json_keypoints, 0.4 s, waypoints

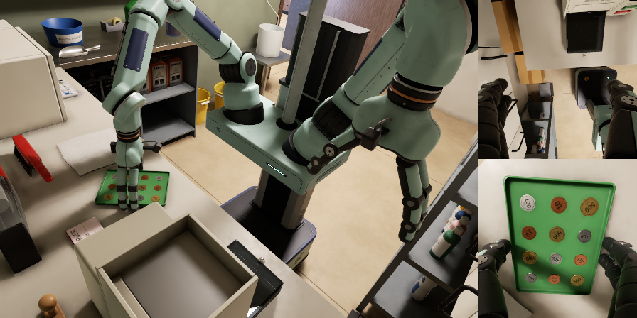R 608 -88 22, 0 0 -100, 65 76 0, 145, tips 0 -86 177, 15 81 178, -15 81 178. L 490 478 363, 0 0 -100, 0 -100 0, 152, tips 0 92 177, 15 -91 178, -15 -91 178. Camera 929 564 706, -61 -50 -62, -70 70 12
{"right": {"points": [608.4, -88.5, 142.3, 554.3, -150.6, 22.3, 661.7, -25.8, 22.3], "thumb": [0.0, -86.0, 176.6], "index": [15.2, 81.1, 177.9], "middle": [-15.2, 81.2, 177.8]}, "left": {"points": [490.5, 477.9, 482.5, 490.4, 391.8, 362.5, 490.5, 564.1, 362.5], "thumb": [0.0, 92.0, 176.6], "index": [15.2, -90.6, 178.0], "middle": [-15.2, -90.6, 178.0]}}

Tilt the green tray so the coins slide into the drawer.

{"right": {"points": [620.5, -94.8, 184.1, 557.6, -131.9, 63.0, 661.6, -24.2, 68.6], "thumb": [0.0, -69.9, 180.5], "index": [15.2, 69.7, 180.5], "middle": [-15.2, 69.3, 180.3]}, "left": {"points": [490.1, 477.8, 482.8, 490.1, 391.6, 362.8, 490.2, 563.9, 362.8]}}
